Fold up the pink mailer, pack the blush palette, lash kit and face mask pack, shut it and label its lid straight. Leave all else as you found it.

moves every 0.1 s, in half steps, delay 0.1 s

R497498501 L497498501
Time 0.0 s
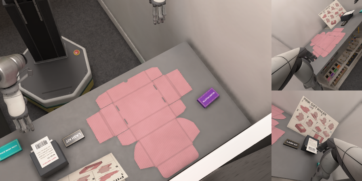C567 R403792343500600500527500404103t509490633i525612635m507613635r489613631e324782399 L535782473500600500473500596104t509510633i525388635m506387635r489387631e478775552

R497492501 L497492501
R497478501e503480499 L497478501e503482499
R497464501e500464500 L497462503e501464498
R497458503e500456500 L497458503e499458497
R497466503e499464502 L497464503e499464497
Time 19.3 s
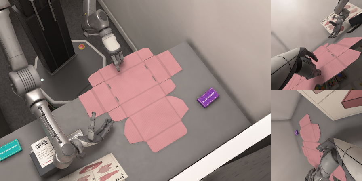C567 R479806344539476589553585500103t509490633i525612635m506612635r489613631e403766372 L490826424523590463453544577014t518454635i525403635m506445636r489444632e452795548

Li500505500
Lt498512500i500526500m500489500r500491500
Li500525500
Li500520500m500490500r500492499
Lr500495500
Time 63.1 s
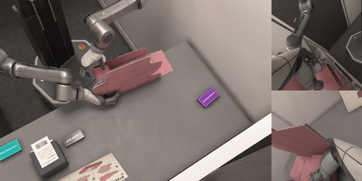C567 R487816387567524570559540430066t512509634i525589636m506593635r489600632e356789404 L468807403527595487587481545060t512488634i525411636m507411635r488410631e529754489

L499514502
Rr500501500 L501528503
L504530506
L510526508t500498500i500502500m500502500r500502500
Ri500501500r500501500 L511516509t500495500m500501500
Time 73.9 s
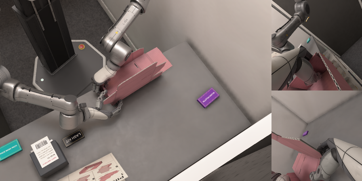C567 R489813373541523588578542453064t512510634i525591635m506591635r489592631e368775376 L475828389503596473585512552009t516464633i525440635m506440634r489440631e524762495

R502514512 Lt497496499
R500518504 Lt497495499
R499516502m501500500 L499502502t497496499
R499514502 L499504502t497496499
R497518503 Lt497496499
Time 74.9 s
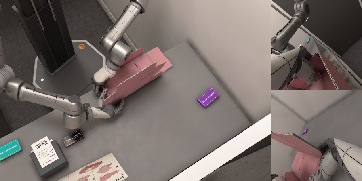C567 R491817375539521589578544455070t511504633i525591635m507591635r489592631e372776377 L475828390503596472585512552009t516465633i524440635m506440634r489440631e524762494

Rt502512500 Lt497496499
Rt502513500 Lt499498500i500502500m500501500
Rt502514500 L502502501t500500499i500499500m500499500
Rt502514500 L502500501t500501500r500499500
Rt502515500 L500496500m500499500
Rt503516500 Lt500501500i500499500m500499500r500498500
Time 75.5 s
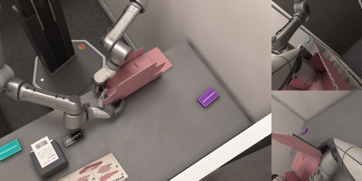C567 R491817376539522589577545455069t511506633i525591635m507591635r489592631e372776377 L475828390503596472585512552011t516466633i525438635m506438634r489439631e524762494

Rt503517500 Lt500502500i500498500m500498500r500498500
Rt503518500 Lt499505500i500494500m500494500r500494500
Rt503519500 Lt499509500i500489500m500489500r500490500
R490514502t503520500 Lt499507501i500490501m500490501r500489500
R493504501 Lt499503501m500493501r500492500
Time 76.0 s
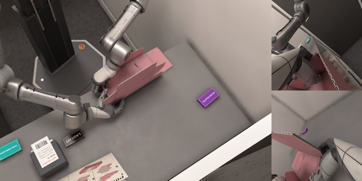C567 R491817376539522589577545455067t512507634i525591635m507591635r489592631e372776377 L475828390503596472585512552026t515472634i525430635m507430634r489431631e524762494

R494494500t503519500 Li500497500
R497486497r500499500 Lt500499500
R500484496m499500500
Rt501504500
Rt498490500
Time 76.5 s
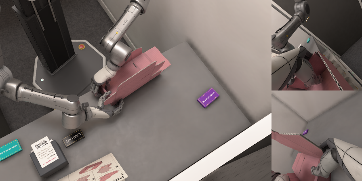C567 R490815375539523589578543455048t515526634i525591635m507591635r489592631e370775376 L475828389503596473585512552032t515474634i525425635m507426635r489425631e524762494

Rt498486500
Rt498487500
Rt499492500
R500498496 L499492502500498500500
R502494468 L495466502498492499500
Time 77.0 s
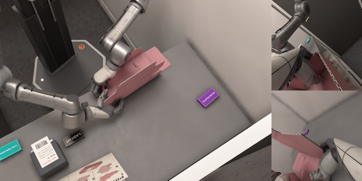C567 R490814375539523589579542455063t512512634i525591635m506591635r489592631e370775377 L475828389503596473585512552032t515474634i525425635m507426635r489425631e524762494

R501492446 L495440502502486501500
R491502455 L500424500510488502500
R484516476 L506422496519494501500
R488524493 L512442498523498503500
R495524502 L518466503524500504500
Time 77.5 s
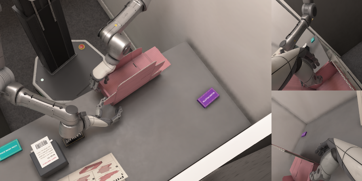C567 R488816365539522589579542455064t512511634i525591635m506591635r489592631e373773374 L475811389504598482580508560032t515474634i525425635m507425635r489425631e527758493

R500514504 L524486510523500503500
L524496516518498503500
R504496506 L516508513510498502500
R507496509e509496495 L506516507
R507498509 L498520504
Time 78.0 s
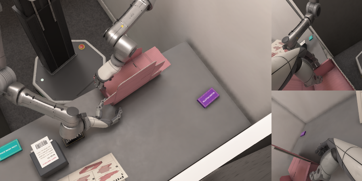C567 R489819365539522589579542455064t512511634i525591635m506591635r489592631e374774375 L480810392502600497579500561032t515474634i525425635m507425635r489425631e531750488

R504498506 L498520504
L502524505
L504530506
L504534506i501498502m500498501
L504534506i501496503m500496502
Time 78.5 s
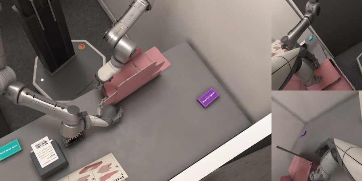C567 R489819366539523589579542455064t512511634i525591635m506591635r489592631e374774374 L480811391500600496579502561029t515474634i524428633m506428634r489425631e530751488

L504534506i501495503m500495502
Li501494503m500494502
L506528507i501492503m500493502
L506520507m500492502
L504514506i501492503m500493502
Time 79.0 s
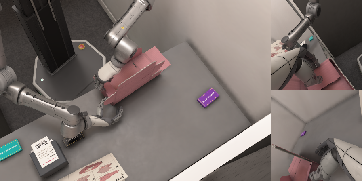C567 R489819366539523589579542455064t512511634i525591635m506591635r489592631e375774374 L480811391499600496579503561030t515473634i525427634m506427635r489425631e530751488

L502510505i501493503m500495502
R499498502 Lm500498501
L500512506m500503499
Li500495501m500504499
Li500499499m500504499
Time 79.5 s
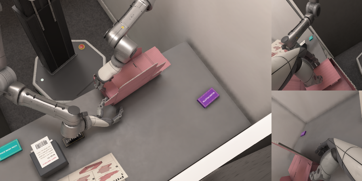C567 R490819366539523589579542455064t512511634i525591635m506591635r489592631e374774374 L480811391501600496579502561036t515474634i526420638m506423635r489425631e531751488

Li499503499
R500496504 Li499505498m500502501
R500482506
R501472509 Li500503499
R505472515 Lm501502502
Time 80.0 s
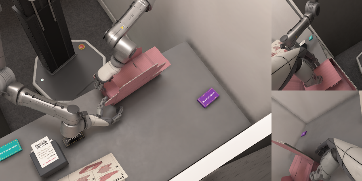C567 R489816366539523589579542455064t512511634i525591635m506591635r489592631e373774374 L480811391501600496579501561033t515474634i525424636m506425634r489425631e530751488

R510480524
R512492522
R510504517
R506512511 Lm500501502
R504514506 L502508505
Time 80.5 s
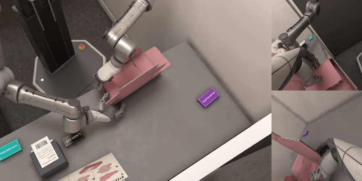C567 R492814371539523589579542455064t512511634i525591635m506591635r489592631e373774374 L480811391501600496579502561032t515474634i525425636m507425635r489425631e530751488

R501512503 L502498505
R499510502 L500490506501500498500t500502500i500498500m500499501r500498500
Rt500502500 L492492508493502497500t499505500i500495500m500495500r500494500
Rt501504500 L486498512482502497500t499508500i500491500m500491499r500491500
L483502515477502497500t499509500i500491500m500490499r500491500
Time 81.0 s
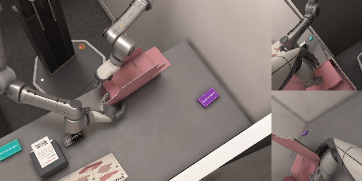C567 R492816371539522589579543455067t512507634i525591635m506591635r489592631e374774375 L479810392503600492580502560038t514477634i525422636m507422637r489421631e531751489

Rt501506500 L481502514477502497500
L484502513477500497500
Rt501506500 L486508512479500498500t500499500i500501500m500501500r500501500
L492524508t500499500i500501500r500501500
Rt501507500 L499538502t500497500i500502500m500503500r500502500
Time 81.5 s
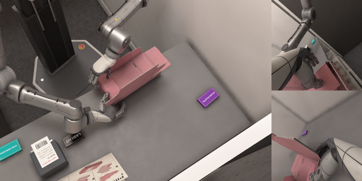C567 R492816371539522589578543455066t512508634i525591635m506591635r489592631e374774375 L475811394505596473580512558052t513483634i525415636m507415636r489414631e528760500

L501540498t500496500m500501500r500502500
Rt501507501 L503536499498500499500t501489498i500505499m500503499r500504500
Rt501508501 L502532496t502477495i499512498m500506498
L502530494t501483497i499510499r500505500
Rt501509500 L499530491t500493499i500502500m500501500
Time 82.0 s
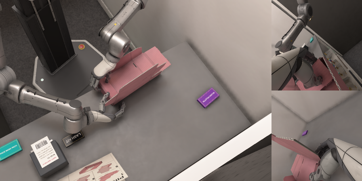C567 R492816371539522589578543455066t512509634i525591635m506591635r489592631e374774375 L476820393506596472580512558034t515473632i524424634m507421634r489419631e525764501

L498534488t499502501i500496501m500497501
R501504503t501508500 L496538490t499501501
R500500500t501508500 L493534491t499498501
R498496499 L490528492t500494500
R497492501 L491518496t500495500r500501500
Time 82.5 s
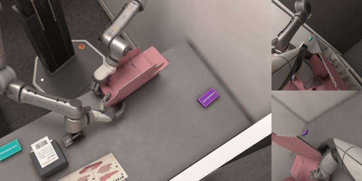C567 R492816371539522589578543455059t513516634i525591635m506591635r489592631e374774375 L476825391506596472580512558043t514478633i524419635m507419635r489420631e523765499

R498492504498500499500t500500501 L493514501t500495500i500502500
R498494504t499496500 L493514501t500495500
Rt499494500 L494508498t501492499i500503499
Rt499494499 L494502498t501490499m500501500r500502500
Rt499495499 Lt501487498i500504499m500503499
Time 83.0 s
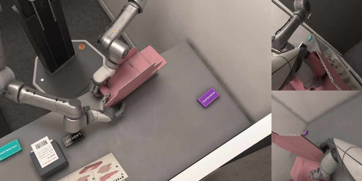C567 R492815371539523589579542455061t512513634i525591635m506591635r489592631e373774375 L474828390506596472580512558045t514480634i524420635m507418635r489421631e522766498

L496500500t501487498r500502500
L496498500t501486498i500505500
L497496501t501485498i500506500m500502500r500502499
L499494502t501484497r500503499
Lt501483497i499507499m500502500
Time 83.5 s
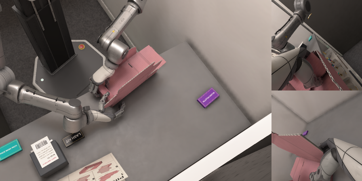C567 R492815371539523589579542455065t512509633i525591635m506591635r489592631e373774375 L474828389505596472580512558042t514479634i525420635m507421635r489422631e521766497

Rt500501500 Lt502482497r500502500
Lt502481496i499508499m500503500
Lt502480495m500503499
L499500502t502479495i500509498r500503499
Lt502478495m500504499
L499500502t502477494i499510498
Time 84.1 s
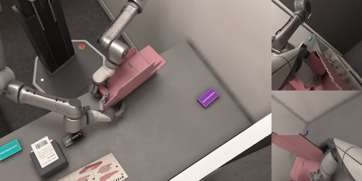C567 R492815371539523589579542455065t512510633i525591635m506591635r489592631e373774375 L474827389505596472580512558040t514478634i524421635m507421635r488422631e521766497

Lt502476494
Lt502475493i499511498
Lt502474493m500504499r500503500
Lt502473493i500512498m500505499
Lt502472492
Lt503471491i499513497r500504499
R500498504 Lt503470490
Rt500501500 Lt503469490i499514497m499506498
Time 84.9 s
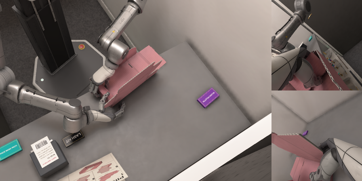C567 R492815371539523589579542455065t512510633i525591635m506591635r489592631e373774375 L474828389505596472580513558038t514477634i525422635m507422635r488423631e521766497

Rt500501501 Lt503468490i499514497
Lt503467489i499515497
Lt503466489r500504500
Lt503465488i499516497m500506499
R497494501500494500500 Lt503464487i499517496m500507498r500505499
R491486501500486500500t500500499 Lt503466488i499516496
R490488498500486500500 L498498504500498500500t501483496i499507499m500503499r500502500
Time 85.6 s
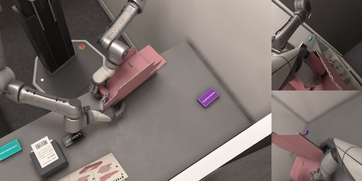C567 R492815371538523590579542456064t512511634i525591635m506591635r489592631e373774374 L474828389505596472580513558038t514476634i525422635m506423634r488423631e521766497

R491496496 L500496506500494500500t500501500i500499500m500499500r500499500
R493506497 L500494506501490498500
R495514502 L500494506501490498500i500499500m500499500r500499500
R498516504 L498496506500492500500t500498500i500499500m500499500r500499500
R501518503 Lt500499500i500498500m500498500r500498500
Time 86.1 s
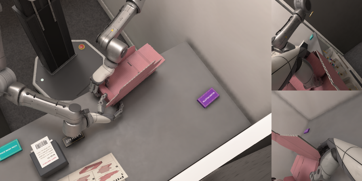C567 R489815370532522592582542461064t512510633i525591635m506591635r489592631e375773373 L474827390507596473577512563043t513480634i524421635m506421634r488422631e519769500

R501516503t500502501 Li500498500
Rt501505501 Lt501497499m500499500
Rt501507501 Lt501496499
Rt501508501 Li500499501m500499501
Rt501509501 L498500499t500498500i500503501m500502501
